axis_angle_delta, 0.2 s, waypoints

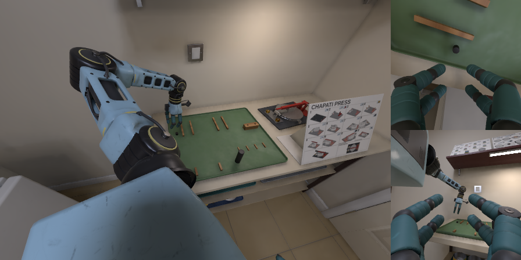R 244 -41 970, -7 86 50, 100 5 6, 36, tips 19 -26 131, 19 26 131, -19 26 131, -19 -27 131. L 216 597 924, -21 -1 -98, 5 -100 0, 30, tips 18 23 131, 19 -23 131, -19 -23 131, -19 23 131. Base. Head 63 46. Camera 88 73 1411, 32 62 -72, 89 -45 0

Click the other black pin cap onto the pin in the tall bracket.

right position: 0.0 0.0 0.0; rotation: -1.00 -0.03 0.04 0.6; gripper: 3.7; thumb: 0.0 0.0 0.0; index: 0.0 0.1 0.0; middle: 0.0 0.0 0.0; ring: 0.0 0.0 0.0
left position: -0.5 0.9 -0.2; rotation: -0.01 0.00 -1.00 17.7; index: 0.0 0.0 0.0; middle: 0.0 -0.1 0.0; ring: 0.0 0.0 0.0
base: 0.0 0.0 0.0
